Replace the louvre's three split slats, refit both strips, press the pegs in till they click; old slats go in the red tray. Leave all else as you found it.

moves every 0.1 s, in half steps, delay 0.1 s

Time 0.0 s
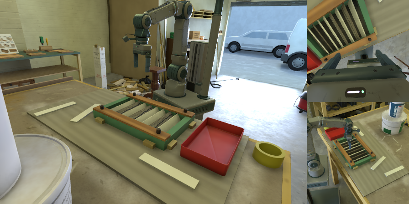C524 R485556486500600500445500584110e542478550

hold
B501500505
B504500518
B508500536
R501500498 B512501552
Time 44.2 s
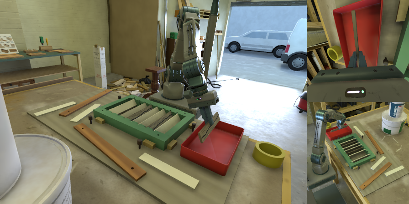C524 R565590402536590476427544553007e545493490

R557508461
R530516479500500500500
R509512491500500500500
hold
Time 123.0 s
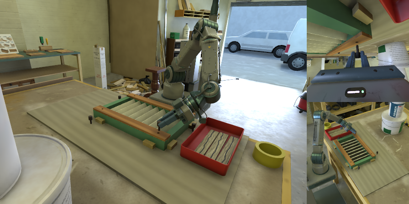C524 R508591402419557488514498401016e560505479

hold
hold
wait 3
R500504500501498503500
R498510499500498504500
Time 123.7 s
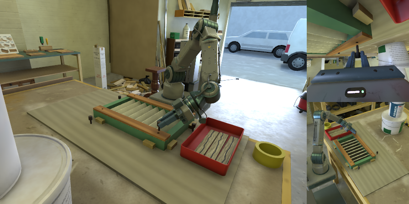C524 R508591402419557487515499401016e561505479

R498520499498500504500
R499526502
R499524502
R500520500
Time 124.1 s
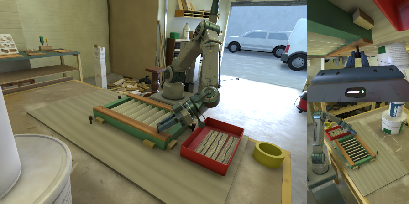C524 R507595402418555487515498401016e562507476

R500514500
R500508500
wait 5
R500500500
R500500500500500500512
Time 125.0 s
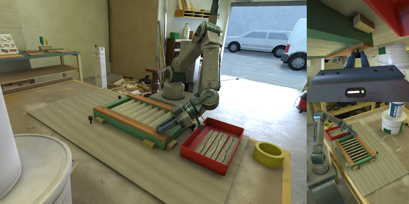C524 R507597402418555487515498401016e563508476

hold
hold
R500498500
R500498500501500498500
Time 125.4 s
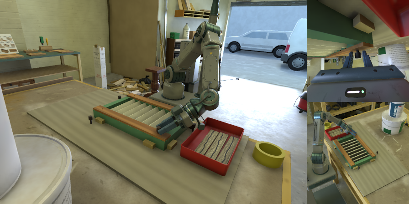C524 R507597401417555487515498401028e563508476

R500498500501500494500
R498498499503500486500
R497498501504500475500
R497496501505500467500
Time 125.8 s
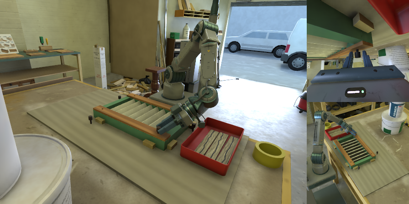C524 R507597401424564488514499401028e558505477

R500494500505500462500
R500496500506498461500
R500496500506498461500
R500494500505500462500
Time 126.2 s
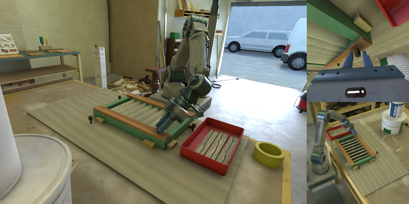C524 R508596401445583491515499401028e545500480

R500492500505500462500
R502494501506500461500
R502492501506500461500
R502492501506500461500
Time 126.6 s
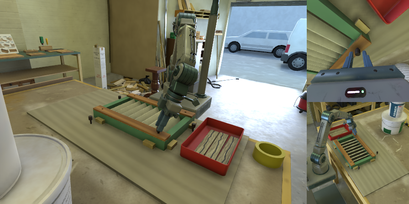C524 R508594402471595495515499401028e533498482

R502490501508500462500e454506497
R502492501507500463500
R503494499505500471500
R500496500503500481500
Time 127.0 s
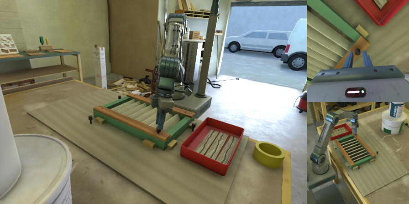C524 R508592402496600500515500401028e524500481

R500496500500500491500
hold
hold
R499500502500500500472
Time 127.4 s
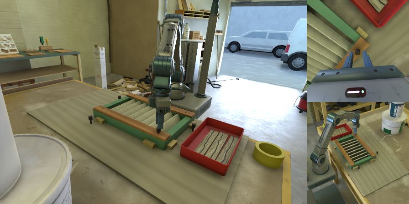C524 R509591402500600500515500401028e522500482

hold
R500500500
hold
R500502500
R499508502
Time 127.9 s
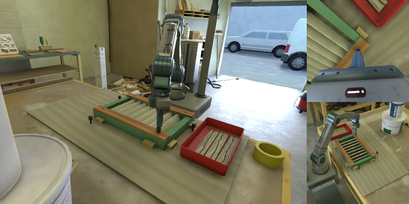C524 R509591402500600500515500401000e522500482

R499516502
R500520500
R500522500
R500526500
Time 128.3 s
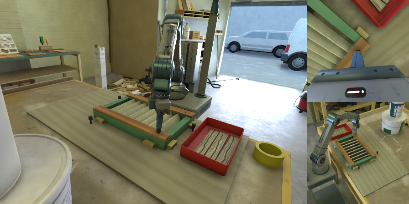C524 R509594402500600499515499401000e522501481

R500526500
hold
hold
R500504500
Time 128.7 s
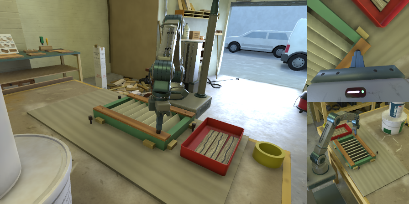C524 R509595402500600499515499401000e522501480

R504488502500502500500
R517472511500508500500
R534464521500516500538
R549478531500526500500
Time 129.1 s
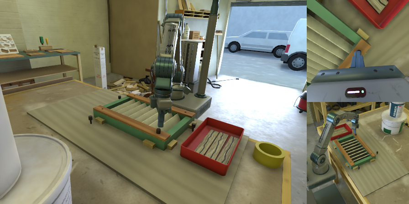C524 R512591404500600500509500400002e524498484

R562494538500532500500
R566500542500534500500
R565500544500536500500
R565500544500536500500
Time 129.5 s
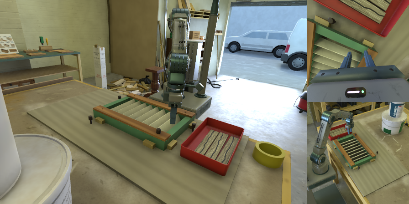C524 R526590413500600499484499401038e532492491

R566500542501536498500
R566500542501536498500
R564502541500534500500
R564502541502534501500
